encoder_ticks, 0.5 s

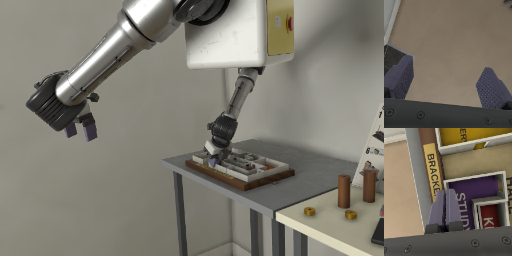R joints 37 64 -109 116 -6 -70 -50, 267 -376 51, 45 -30 -85, -53 -85 2, 2. L joints 54 11 -62 76 56 -91 134, 561 0 233, 0 -16 -99, -98 18 -3, 94. Torso joints 687. Base. Camera -282 861 462, 45 -87 -20, -89 -44 -6
2463,2771,807,3369,1981,1255,1481,2,2658,2168,1348,2918,2682,1015,3567,94,687,0,0,2048

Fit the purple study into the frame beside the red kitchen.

2469,2793,811,3398,1978,1257,1477,0,2659,2169,1348,2918,2683,1015,3567,94,687,0,0,2048
